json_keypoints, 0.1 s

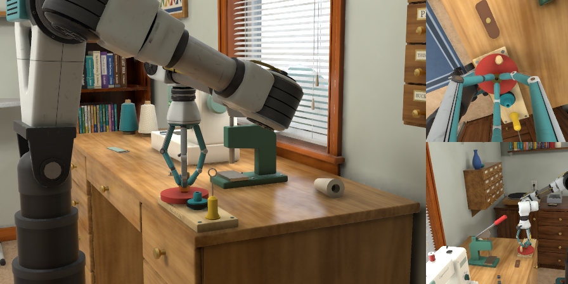R 373 127 65, -1 0 -100, 55 -84 0, 15, tips 0 -13 198, 12 6 198, -13 7 199. Base. Camera -235 -1136 395, 47 87 -16, 88 -48 -1
{"arm": {"points": [374.2, 127.5, 184.7, 363.7, 141.7, 64.7, 382.9, 112.4, 64.7], "thumb": [0.0, -13.2, 198.0], "index": [12.2, 6.2, 198.2], "middle": [-12.9, 7.4, 198.6]}, "base": [0.0, 0.0, 0.000]}

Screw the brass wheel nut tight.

{"arm": {"points": [373.7, 127.6, 184.1, 367.4, 135.6, 64.1, 378.8, 118.6, 64.2], "thumb": [0.0, -11.2, 197.0], "index": [7.6, 3.7, 195.7], "middle": [-6.5, 3.9, 196.1]}, "base": [0.0, 0.1, 0.000]}
